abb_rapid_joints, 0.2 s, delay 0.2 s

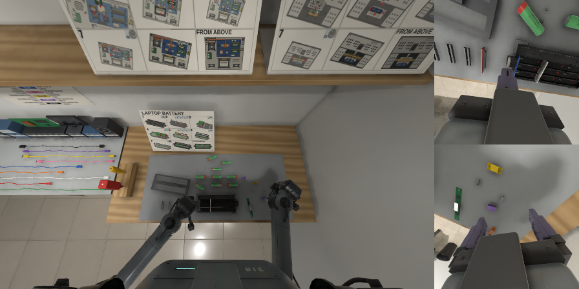R joints -24 -9 10 109 34 -83 -92, 259 -313 87, 0 0 -100, 71 -70 0, 94. L joints -27 20 -32 112 -2 -79 40, 190 135 74, 0 1 -100, 1 -100 -1, 2. Torso joints 641. Base. Head 0 69. Camera 216 0 948, 36 0 -93, 0 -100 0
T_ROB_R: MoveAbsJ [-23.8,-8.5,9.9,109.4,33.6,-83.5,-91.6], vmax, fine, tool0;
T_ROB_R: g_MoveTo 94.0;
T_ROB_L: MoveAbsJ [-27.4,19.9,-32.3,112.2,-1.7,-79.1,39.5], vmax, fine, tool0;
T_ROB_L: g_MoveTo 2.1;
Set_torso [640.7];
Set_base [0.0,0.0,0.0];
Set_head [0.1,68.8];

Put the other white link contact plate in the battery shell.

T_ROB_R: MoveAbsJ [-23.8,-8.6,10.0,109.4,33.5,-83.5,-91.6], vmax, fine, tool0;
T_ROB_L: MoveAbsJ [-11.6,15.6,-55.7,102.9,7.4,-83.6,50.1], vmax, fine, tool0;
T_ROB_L: g_MoveTo 0.0;
Set_head [0.0,68.8];
